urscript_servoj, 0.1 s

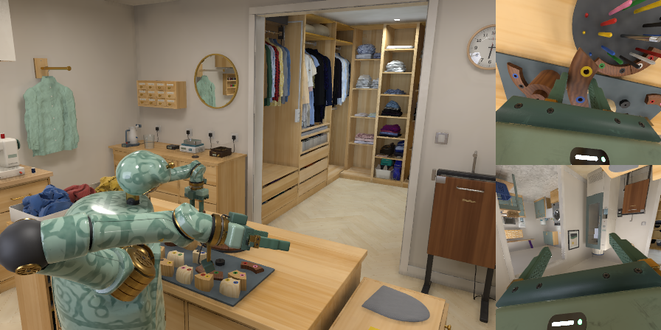R joints 53 140 -21 143 83 -22 57, 400 -354 1296, 96 6 -29, -12 97 -21, 110. L joints 102 100 -86 94 -131 121 -3, 325 612 1018, -1 -1 -100, 70 -71 0, 39. Torso joints 311. Base. Camera 151 -1141 1671, 23 95 -23, 97 -23 1
servoj([0.9301, 2.4483, -0.3621, 2.5017, 1.4429, -0.3857, 0.9884]) # right
rq_move(0) # right
servoj([1.7738, 1.7452, -1.5061, 1.6379, -2.2830, 2.1058, -0.0500]) # left
rq_move(164) # left
set_torso([0.311])
set_base([0.000, 0.000, 0.0000])

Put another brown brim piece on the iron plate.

servoj([0.9310, 2.4491, -0.3629, 2.5017, 1.4439, -0.3850, 0.9874]) # right
servoj([1.7665, 1.6743, -1.5447, 1.5105, -2.2559, 2.0304, 0.2312]) # left
rq_move(189) # left
set_base([0.000, 0.000, -0.0003])
